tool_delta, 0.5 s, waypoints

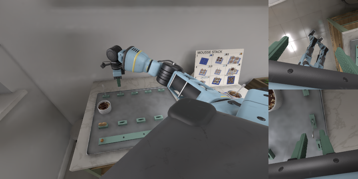R -106 409 519, 0 100 0, -15 0 99, 29. L -395 201 -126, 0 100 -1, 36 1 93, 110. Base. Head -39 42. Camera 536, 0 67 74, 100 0 0

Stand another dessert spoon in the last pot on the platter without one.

R500500532500500500493 L500500500 B500500500
